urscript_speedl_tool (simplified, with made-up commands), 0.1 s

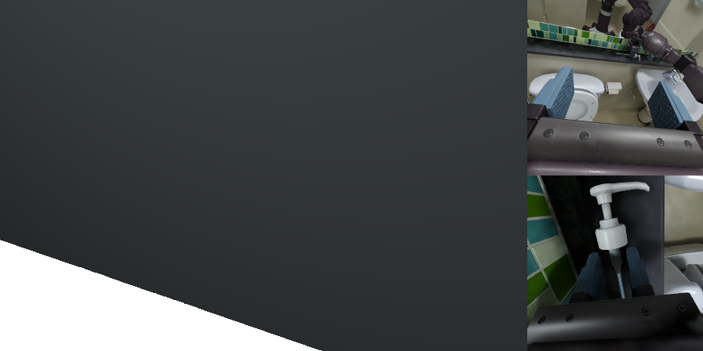R -209 882 867, -31 95 5, 44 10 89, 30. L 397 529 1205, -67 17 -72, -74 -14 66, 94. Camera 911, -3 55 83, 100 5 0

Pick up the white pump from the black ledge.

right: speedl(in_tool([-0.001, 0.002, 0.020, 0.00, 0.00, 0.00]), a=5)
right: rq_move(174)
left: speedl(in_tool([0.000, 0.000, 0.000, 0.00, 0.00, 0.00]), a=5)
left: rq_move(0)
